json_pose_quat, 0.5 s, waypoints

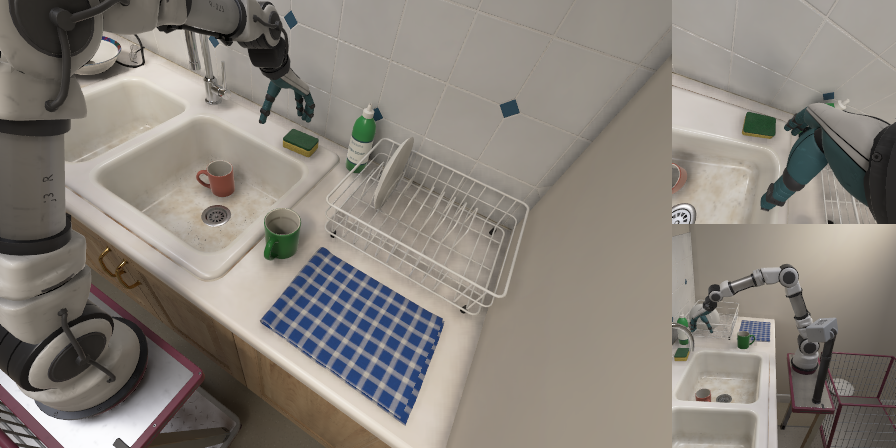R 881 -57 356, -15 8 -99, 94 -31 -16, 96, tips 15 -12 123, 21 105 124, 4 106 125, -12 107 122. Camera 299 -488 823, 60 24 -76, 52 -85 14
{"arm": {"position": [0.881, -0.057, 0.356], "rotation": [0.076, -0.808, -0.584, 0.035], "gripper": 0.096, "thumb": [0.015, -0.012, 0.123], "index": [0.021, 0.105, 0.124], "middle": [0.004, 0.106, 0.125], "ring": [-0.012, 0.107, 0.122]}}

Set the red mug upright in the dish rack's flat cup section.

{"arm": {"position": [0.846, 0.095, 0.242], "rotation": [0.011, -0.642, -0.766, 0.006], "index": [0.021, 0.106, 0.124], "middle": [0.004, 0.107, 0.125]}}
